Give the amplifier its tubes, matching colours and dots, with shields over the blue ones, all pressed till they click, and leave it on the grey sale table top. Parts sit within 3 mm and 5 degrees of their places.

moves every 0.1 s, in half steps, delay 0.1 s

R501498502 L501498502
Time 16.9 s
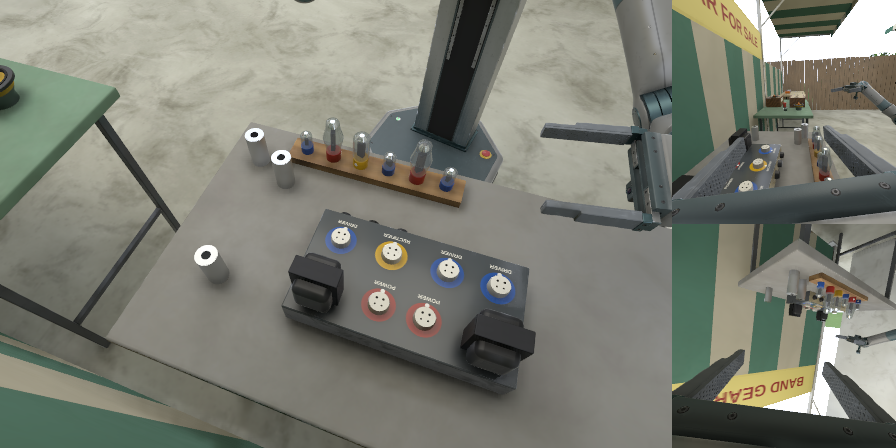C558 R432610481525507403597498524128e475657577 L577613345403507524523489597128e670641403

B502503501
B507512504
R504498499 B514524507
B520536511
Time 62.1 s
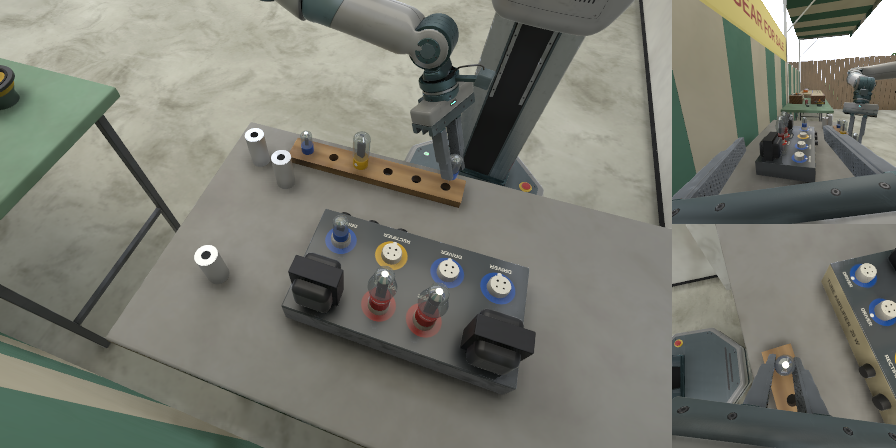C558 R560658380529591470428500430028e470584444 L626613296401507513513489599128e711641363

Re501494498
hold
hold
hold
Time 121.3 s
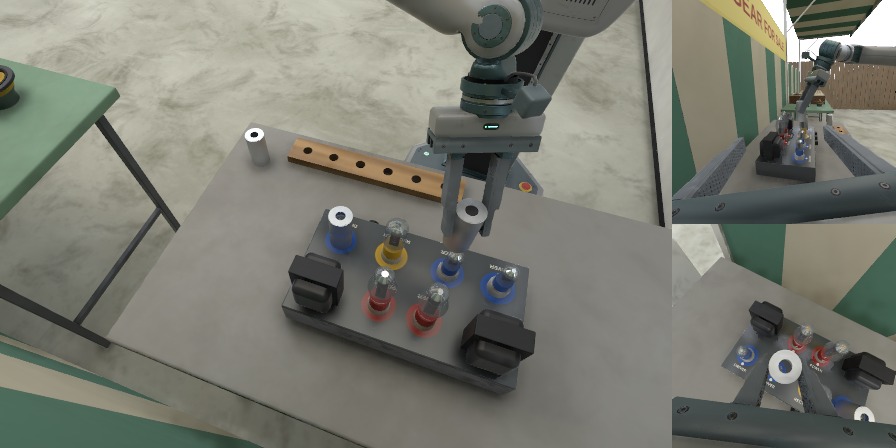C558 R547624322500589454400500499042e490555418 L626613296401507513513489599128e711642363

hold
hold
hold
hold
hold
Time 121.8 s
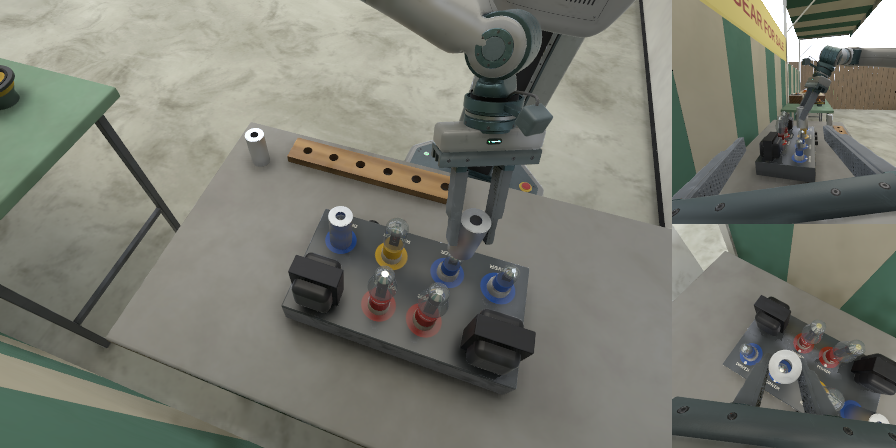C558 R549628322501589454400500498042e492558416 L626613296401507513513489599128e711642363

hold
R497496503
hold
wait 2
R499518502
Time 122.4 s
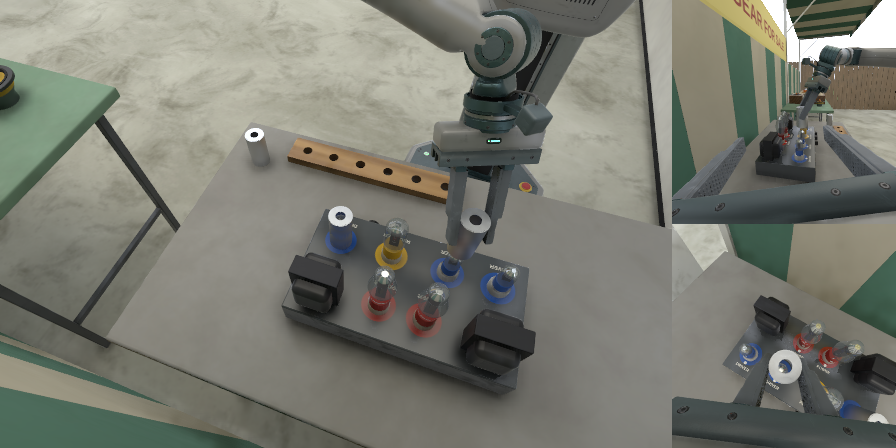C558 R549628322501589454400500498042e491558416 L626613296401507513513489599128e711642363

R499538502
R499560504
R499568504
R499570504
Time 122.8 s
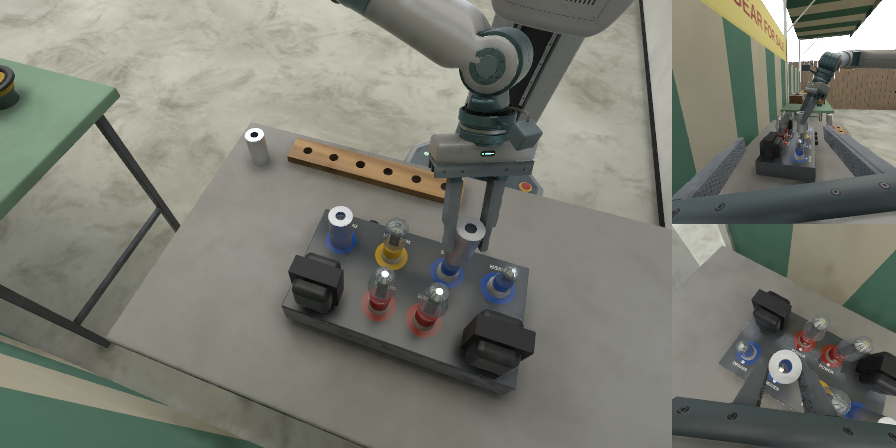C558 R549636322501589454400500498042e491561416 L626613296401507513513489599128e711642363

R499562502
R501546502
R501530502
R499520504
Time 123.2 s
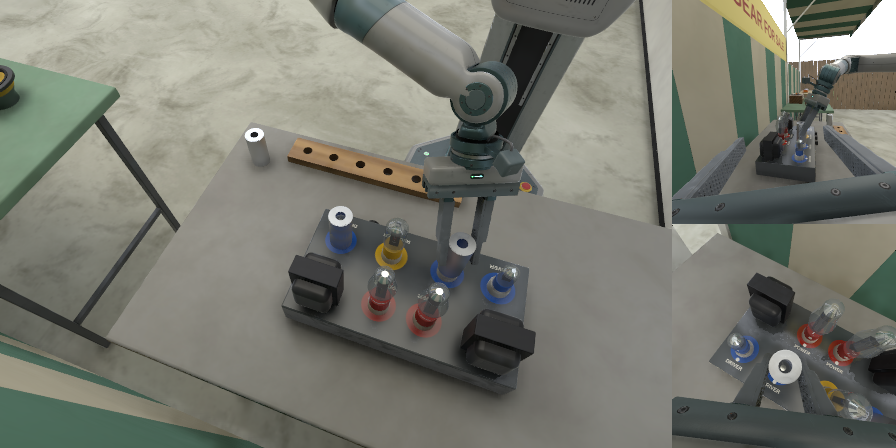C558 R549646322501589454400500498042e491569415 L626613296401507513513489599128e711642363

R499514504
R499510502
R499504502
hold
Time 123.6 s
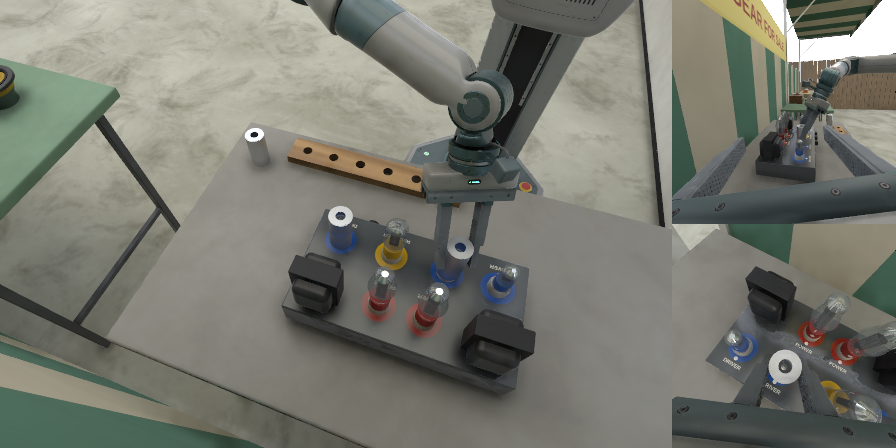C558 R549649322501589454400500498042e491571414 L626613296401507513513489599128e711642363

hold
R499510504
R499524502
R499534502
R499532502
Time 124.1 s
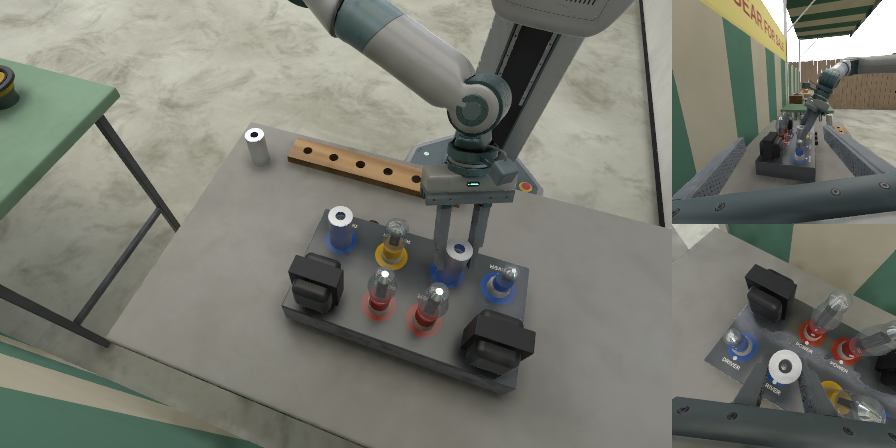C558 R549651322501588453400500498042e491572414 L626613296401507513513489599128e711642363

R499532504
hold
R499526504502500499500
R499518504
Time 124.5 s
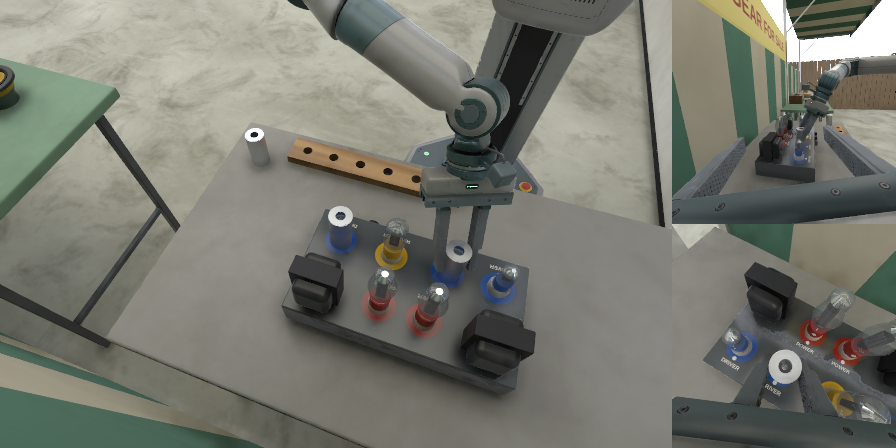C558 R549651322501588453400500498042e491573414 L626613296401507513513489599128e711642363

R499510504
R499504504
R499502504
hold
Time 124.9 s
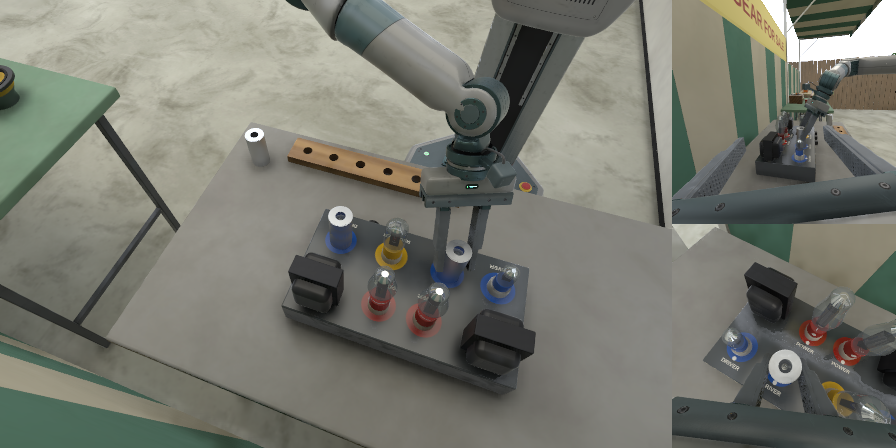C558 R549651322501588453400500498042e491573414 L626614296401507513513489599128e711642363

hold
hold
R499498504
R499494504
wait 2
